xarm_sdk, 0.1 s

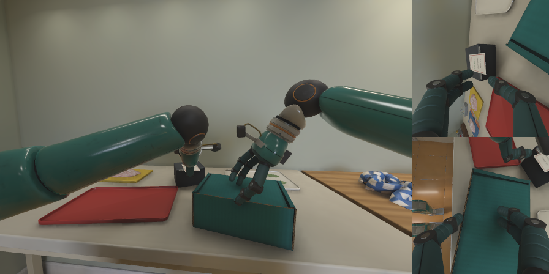R 523 -41 105, 13 51 -85, 99 -1 15, 61, tips 0 -40 146, 12 38 147, -12 38 147. L 649 104 127, 82 17 -54, -53 -11 -84, 26, tips 0 22 145, 12 -21 147, -12 -21 147. Base. Camera 200 9 255, 99 9 -9, 9 -100 0
right.set_servo_cartesian([522.8, -40.5, 105.2, 170.2, -30.6, 94.3])
right.set_gripper_position(408)
right.move_thumb(0.0, -39.9, 145.6)
right.move_index(11.5, 37.6, 146.7)
right.move_middle(-11.5, 38.0, 146.7)
left.set_servo_cartesian([648.6, 104.5, 127.5, -122.7, 0.3, -78.2])
left.set_gripper_position(174)
left.move_thumb(0.0, 22.2, 145.5)
left.move_index(11.5, -20.7, 146.6)
left.move_middle(-11.5, -20.6, 146.5)
base.move(0.0, 0.0, 0.0)

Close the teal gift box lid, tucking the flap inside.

right.set_servo_cartesian([523.0, -40.2, 104.8, 170.8, -30.7, 94.0])
right.set_gripper_position(416)
right.move_thumb(0.0, -39.7, 145.7)
right.move_index(11.5, 38.2, 146.8)
right.move_middle(-11.5, 41.5, 148.0)
left.set_servo_cartesian([648.9, 104.6, 129.4, -122.5, 0.2, -78.2])
left.set_gripper_position(169)
left.move_thumb(0.0, 21.4, 145.3)
left.move_index(11.5, -20.8, 146.5)
left.move_middle(-11.5, -20.3, 146.7)
base.move(0.1, -0.1, 0.0)
